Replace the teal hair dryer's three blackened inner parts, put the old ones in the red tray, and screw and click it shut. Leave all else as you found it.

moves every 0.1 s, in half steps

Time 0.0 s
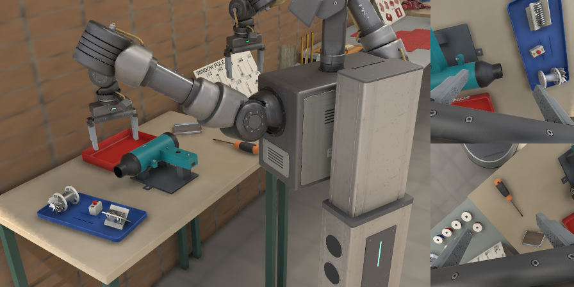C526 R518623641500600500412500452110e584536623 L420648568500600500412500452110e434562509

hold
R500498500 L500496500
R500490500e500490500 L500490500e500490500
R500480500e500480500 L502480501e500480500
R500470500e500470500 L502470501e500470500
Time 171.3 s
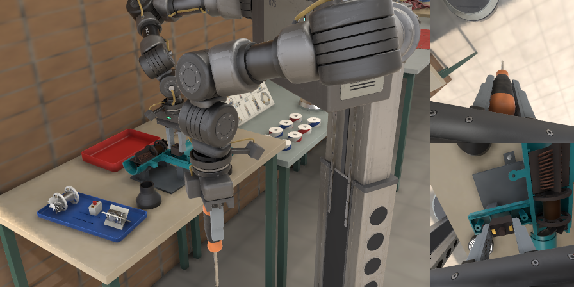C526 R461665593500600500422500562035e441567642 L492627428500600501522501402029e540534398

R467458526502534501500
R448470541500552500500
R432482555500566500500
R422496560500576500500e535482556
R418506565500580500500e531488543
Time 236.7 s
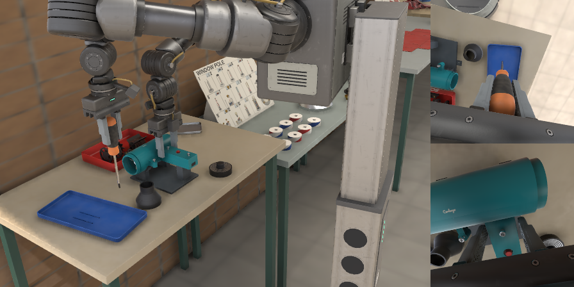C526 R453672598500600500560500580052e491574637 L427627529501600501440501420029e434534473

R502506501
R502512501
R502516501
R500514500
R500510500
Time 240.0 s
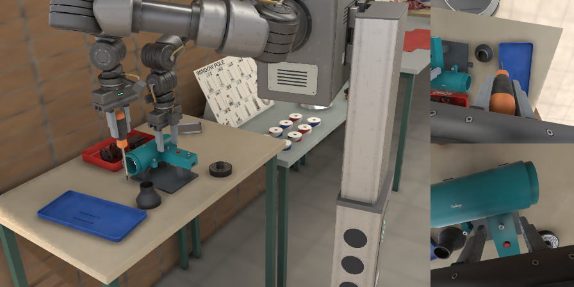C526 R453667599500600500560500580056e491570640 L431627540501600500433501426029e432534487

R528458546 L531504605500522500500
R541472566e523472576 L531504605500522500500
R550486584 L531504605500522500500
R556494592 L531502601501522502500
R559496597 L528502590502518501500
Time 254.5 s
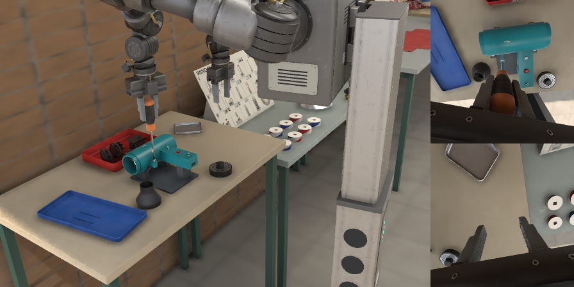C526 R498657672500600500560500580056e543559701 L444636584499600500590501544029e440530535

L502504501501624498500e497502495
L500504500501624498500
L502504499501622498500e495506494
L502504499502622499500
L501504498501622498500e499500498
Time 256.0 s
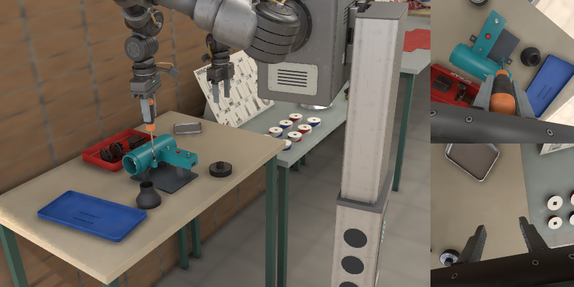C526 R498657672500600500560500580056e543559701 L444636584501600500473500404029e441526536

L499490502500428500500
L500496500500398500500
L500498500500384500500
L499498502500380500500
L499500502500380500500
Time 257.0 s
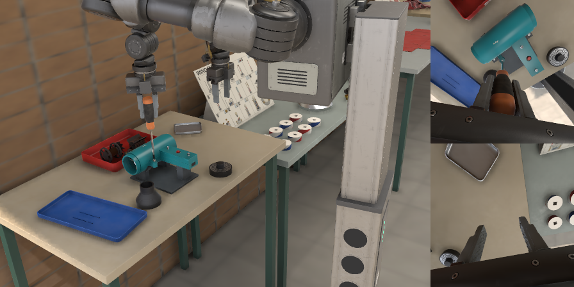C526 R498657672500600500560500580056e543559701 L444634585499600500598501518029e436538531

L499500498500380500500e495518494
L499500498499380502500e498512499
L501498498499380502500e501498502
L501498498500380500500
L501500498500380500500e501498502
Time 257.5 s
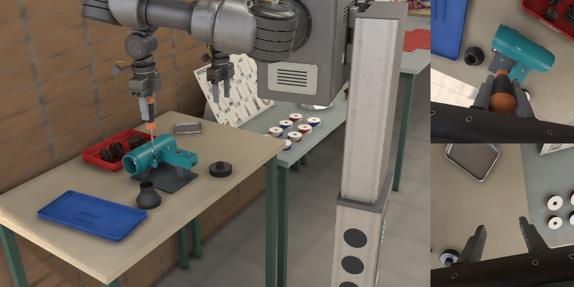C526 R498657672500600500560500580056e543559701 L443634584499600499527501596029e435541530

L501500498499380502500e501498502
L501500498499380502500e501496502
L501500498500380500500e500500500
L501498498500380500500e501494498
L501500498500384500500e501496498
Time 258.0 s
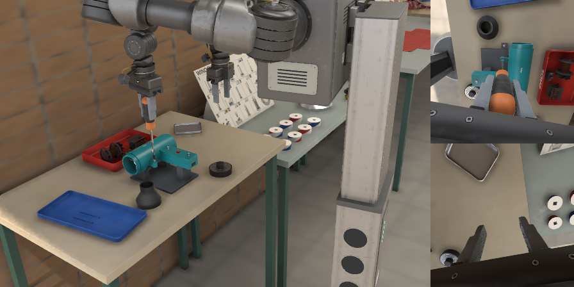C526 R498657672500600500560500580056e543559701 L443635584500600499425501567029e435540530

L501506498499412502500
L502512499500450500500
L502508501500504500500
L500504500500554500500
L499504502500592500500e506480508
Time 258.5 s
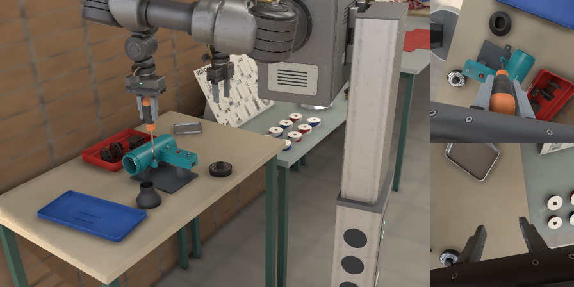C526 R498657672500600500560500580056e543559701 L444636584500600498408501540029e435541530

L498504501501612498500
L498504501501622498500
L499504502500624500500
L501504502500622500500
L499504502501622498500
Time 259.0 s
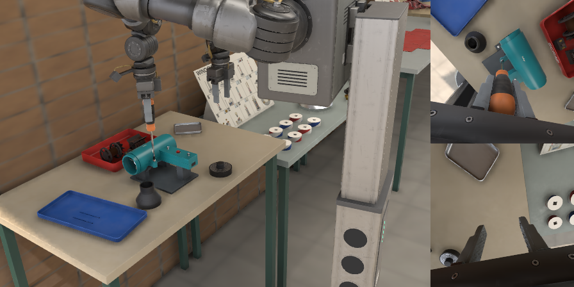C526 R498657672500600500560500580056e543559701 L443636584499600499499501600029e438535533

L499504502501624498500
L502504501502622499500
L502504501502622501500e511476512
L502504501500622500500e508484509
L502504501500622500500e501498502
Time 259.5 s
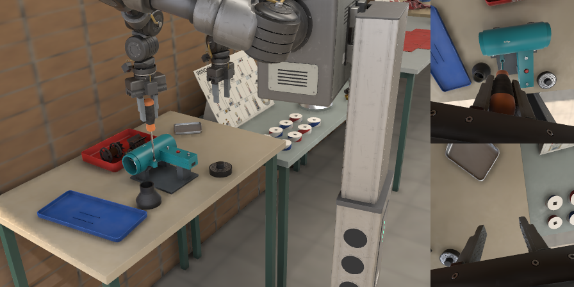C526 R498657672500600500560500580056e543559701 L444636584499600500585501553029e440530535

L502504501501622498500e498506499
L500504500501622498500
L501504498501622498500e499502498
L502504499500622500500e497506497
L502504499500622500500
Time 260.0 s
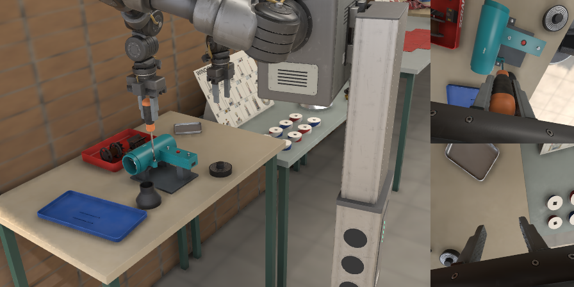C526 R498657672500600500560500580056e543559701 L444636585500600500578500438029e440530534

L501504498501624498500e497506497
L501504498501622498500
L499504498501620498500
L499504498500614500500
L501504498500572500500
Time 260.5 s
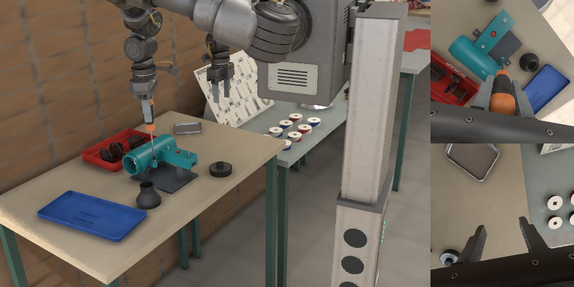C526 R498657672500600500560500580056e543559701 L444636584501600500480500402029e441527535

L500504500500528500500
hold
hold
L500496500502484501500
L500490500502460501500
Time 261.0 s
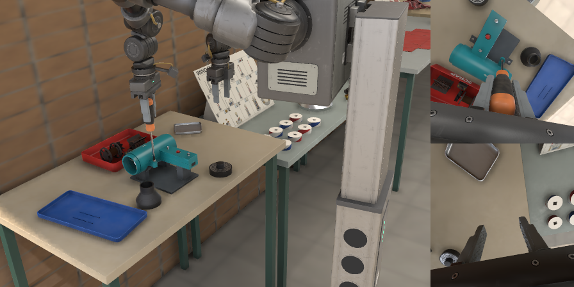C526 R498657672500600500560500580056e543559701 L444636584501600500473500404029e441527536

L500490500500426500500
L502496501499398502500
L501498502499384502500
L499500502500380500500
L498500501500382500500
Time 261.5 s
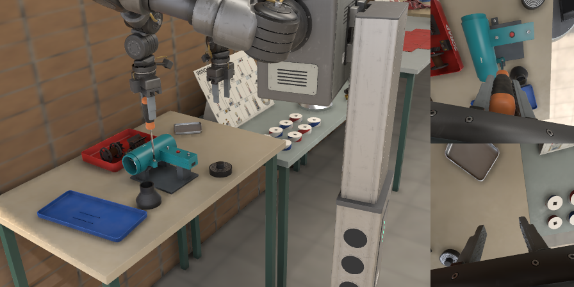C526 R498657672500600500560500580056e543559701 L444634585501600500559500420029e438531532

L498500499499380502500
L500500500499382502500
L500500500502380501500
L499498502502382501500e495516494
L498500499500380500500
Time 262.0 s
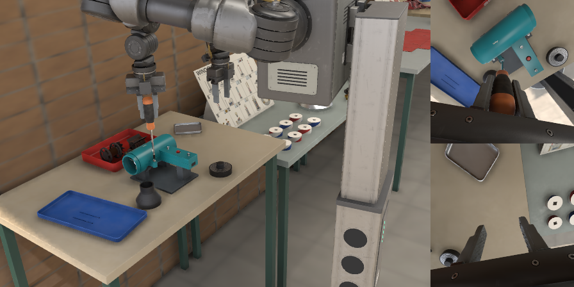C526 R498657672500600500560500580056e543559701 L444635585500600501598500518029e436538530

L498500499498380501500
L500500500499380502500e498508499
L501500498499382502500e500498500
L499498498500382500500e500500500
L501500498500380500500e500498500
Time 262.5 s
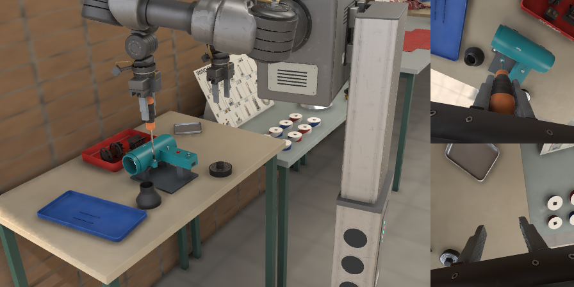C526 R498657672500600500560500580056e543559701 L443635584499600499527501596029e435541530

L501500498500380500500
L501500498499380502500e500498500
L501500498499380502500e500498500
L502498499500380500500e501492498
L502500499500386500500e499500498
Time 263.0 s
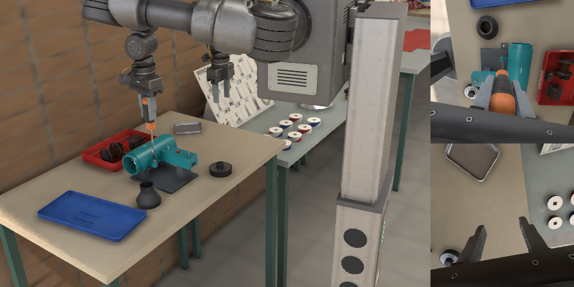C526 R498657672500600500560500580056e543559701 L444635584500600499425501566029e435540530

L501506498500412500500
L501512498500450500500
L500510500500506500500
L500504500500554500500e505484506
L499504502500592500500
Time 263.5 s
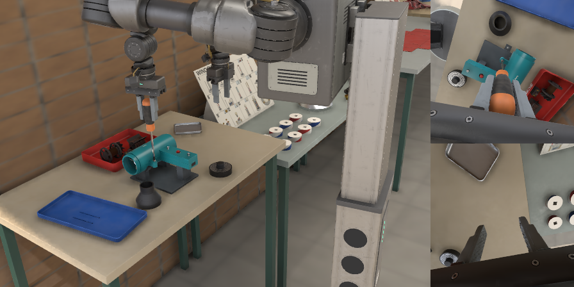C526 R498657672500600500560500580056e543559701 L444636584501600499412501547029e435541530

L499504502500612500500
L499504502501622498500
L499504502501622498500
L499504502501624498500
L499504502500624500500
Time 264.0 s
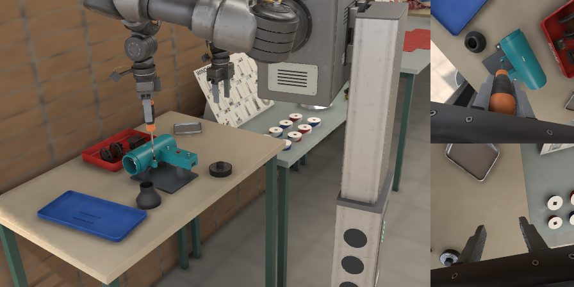C526 R498657672500600500560500580056e543559701 L443636584500600499499501600029e437536532

L502504501502622501500
L502504501502622499500
L501504502501624498500e511476512
L501504502501624498500
L502504501500624500500e503492503
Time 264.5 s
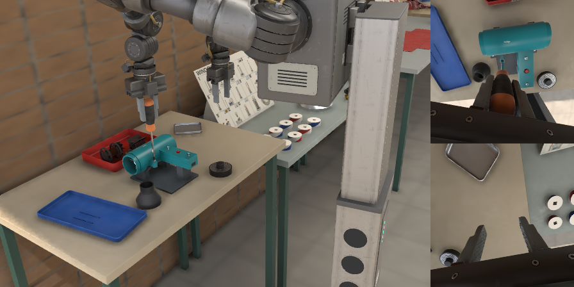C526 R498657672500600500560500580056e543559701 L444636585500600500590500544029e440530535

L502504501500624500500e498504499
L502504499501622498500e497506497
L501504498501622498500
L501504498501622498500e497502495
L501504498501624498500
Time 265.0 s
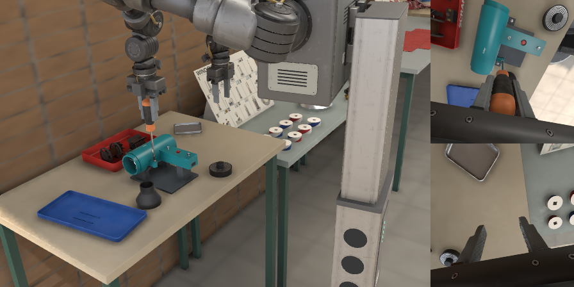C526 R498657672500600500560500580056e543559701 L444636584500600500578500438029e440530534

L501504498500622500500e502494501
L501504498500622500500
L501504498500624500500
L499504498500614500500
L498504499500574500500
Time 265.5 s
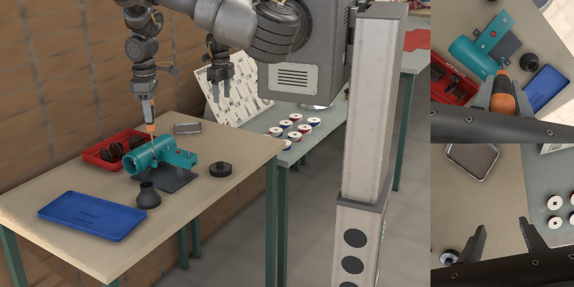C526 R498657672500600500560500580056e543559701 L444636584501600500480500402029e442526536

hold
L500504500500506500500
hold
L500502500502498501500
L500496500502484501500
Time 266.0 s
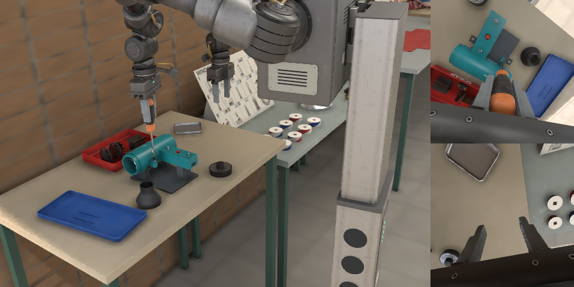C526 R498657672500600500560500580056e543559701 L444636584501600500470500405029e442525537

L500490500500464500500
L499490502500428500500
L499494502500398500500
L500498500500384500500e489520488
L500500500499380502500
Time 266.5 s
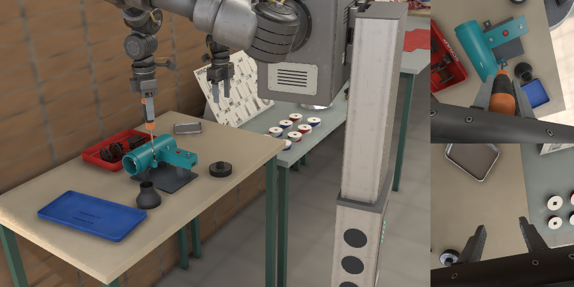C526 R498657672500600500560500580056e543559701 L444635584501600500540500408029e440528534

L499500502499380502500
L499500502500382500500
L500500500502382501500
L498502499499380502500e492520493
L498500499499380502500
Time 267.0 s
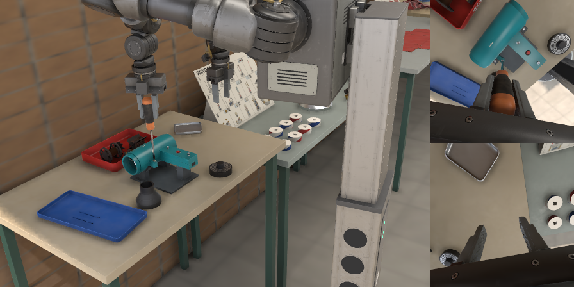C526 R498657672500600500560500580056e543559701 L444635585500600500600500496029e437535531

L500500500499382502500
L500500500500380500500
L498500499500380500500
L499500498500380500500e495518494
L501500498499380502500e500500500
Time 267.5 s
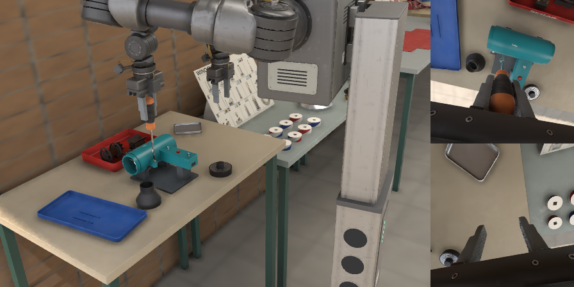C526 R498657672500600500560500580056e543559701 L443635585499600500557501582029e435541530

L501500498499380502500e501498502
L502498499500382500500e501498502
L501498498500380500500e500498500
L499500498500380500500e500500500
L501500496500380500500e501496498
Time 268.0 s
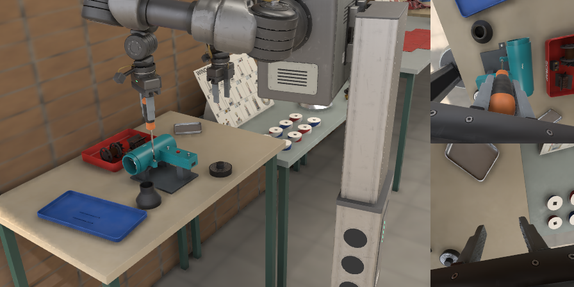C526 R498657672500600500560500580056e543559701 L443635584500600499442501581029e435541530

L503500497500386500500
L502506499499412502500
L500512500500450500500
L500508500500504500500
L500504500500554500500e503488505
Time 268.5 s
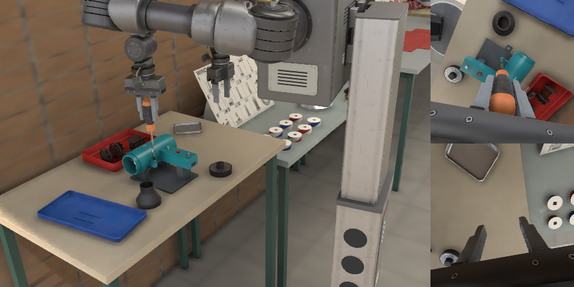C526 R498657672500600500560500580056e543559701 L444636584501600499406501535029e435543529

L499504502500592500500
L499504502500614500500
L499504502501620498500
L498504501501622498500
L499504502501622498500
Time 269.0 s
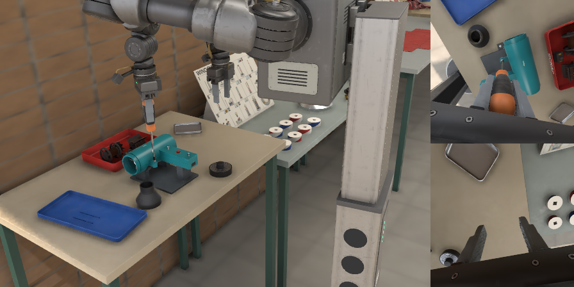C526 R498657672500600500560500580056e543559701 L443636584500600499478501597029e436538531

L501504502500622500500
L501504502500622500500e509478511
L499504502501622498500
L500504500501622498500e510476509
L502504501502622499500
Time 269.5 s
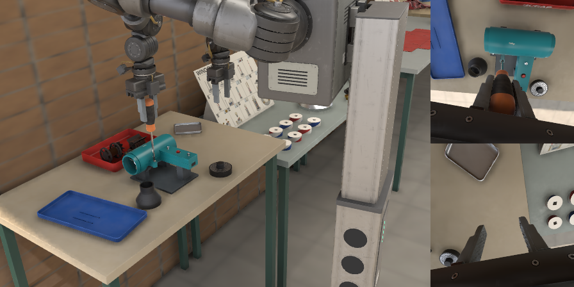C526 R498657672500600500560500580056e543559701 L443636585500600499578501563029e439532534

L502504501502622501500e505488504
L502504501500622500500
L502504501501622498500e498506499
L502504501501624498500
L501504498501622498500e499500498
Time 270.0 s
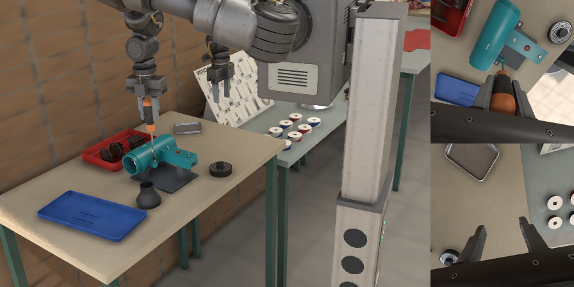C526 R498657672500600500560500580056e543559701 L444636585500600500590500457029e440530535

L501504498501622498500e497504495
L501504498501622498500e497504495
L501504498501622498500
L501504498500624500500
L501504498502616501500
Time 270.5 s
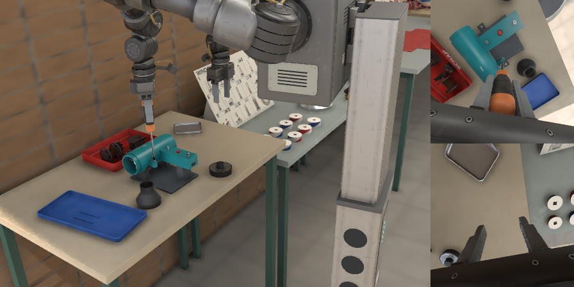C526 R498657672500600500560500580056e543559701 L444636584501600500501500400029e441528535

L501504498500574500500
L498504499500528500500
hold
hold
L500496500500484500500
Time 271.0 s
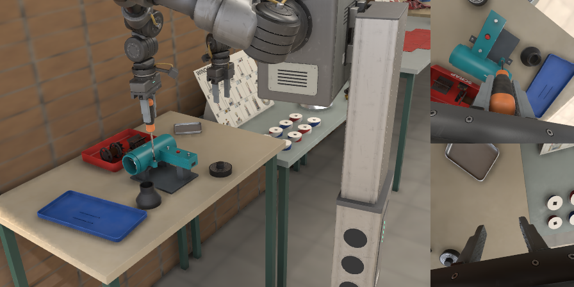C526 R498657672500600500560500580056e543559701 L444636584501600500469500405029e442526536

L500490500500462500500
L500490500500426500500
L501496502502398501500
L501498502499384502500
L498498501499382502500e492518493
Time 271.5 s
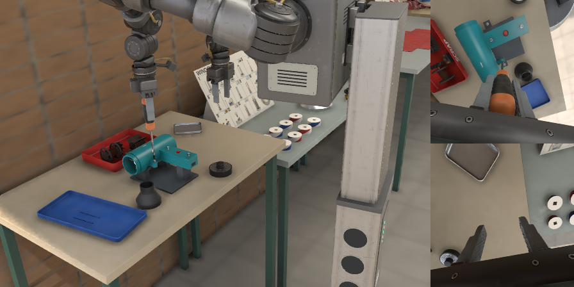C526 R498657672500600500560500580056e543559701 L444635584501600500540500408029e439530533

L500500500500378500500
L500500500502380501500
L500500500499380502500
L498500501500382500500
L498500501500380500500e495518496
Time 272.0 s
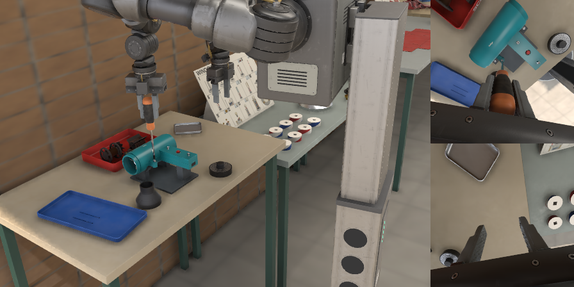C526 R498657672500600500560500580056e543559701 L444635585500600500599500485029e436536531

L498500499499380502500
L501500498499382502500
L501500498499380502500
L499500498500380500500e498510499
L499500498500380500500e500498500
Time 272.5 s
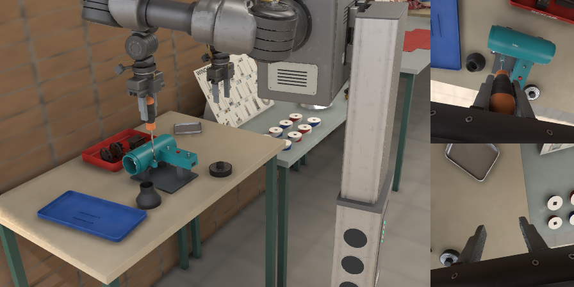C526 R498657672500600500560500580056e543559701 L443635584499600499547501588029e435541530

L501500498500382500500e501498502
L502500499499380502500e501498502
L501498498499380502500e500502500
L501498498500382500500e501494498
L501500498500380500500
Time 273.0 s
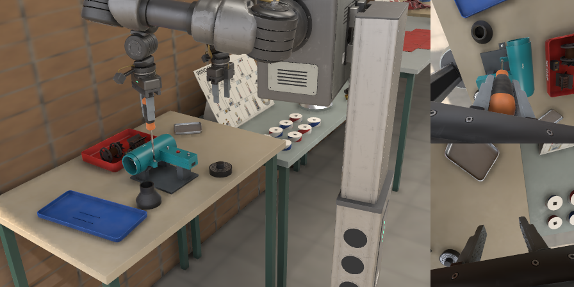C526 R498657672500600500560500580056e543559701 L443635584500600499442501582029e435541530

L501500498500384500500e499502498
L501506498500412500500e501498502
L502512501500450500500
L502508501500504500500
L500504500500554500500
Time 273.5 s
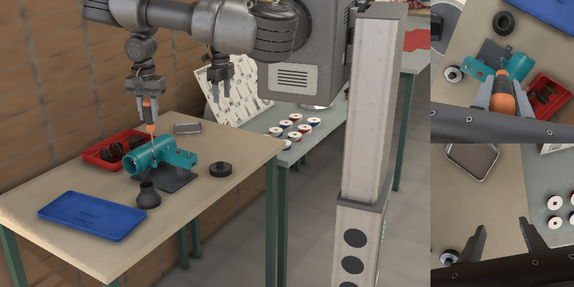C526 R498657672500600500560500580056e543559701 L444636584500600499406501535029e435541530

L498504501500586500500
L498504501501602498500
L498504501501608498500
L499504502502608501500
L501504502502610501500
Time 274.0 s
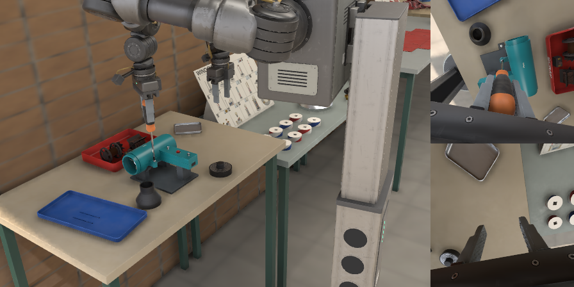C526 R498657672500600500560500580056e543559701 L443636584500600499468501595029e437537532

L501504502500610500500e509476511
L501504502500610500500
L499504502501608498500
L499504502501608498500
L502504501501610498500
